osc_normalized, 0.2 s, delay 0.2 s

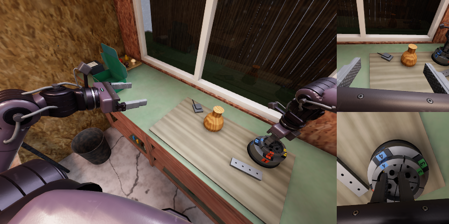R 572 -283 115, 0 0 -100, 73 -69 0, 17. L 421 271 337, 79 -53 -31, -55 -84 4, 110. Base. Camera 129 30 632, 63 25 -74, 37 -93 0

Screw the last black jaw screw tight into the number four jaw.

[0.002, 0.003, -0.036, 0.007, -0.011, 0.420, 0.70, 0.001, -0.002, 0.000, 0.000, 0.000, 0.000, -1.00, 0.000, 0.000, 0.000]
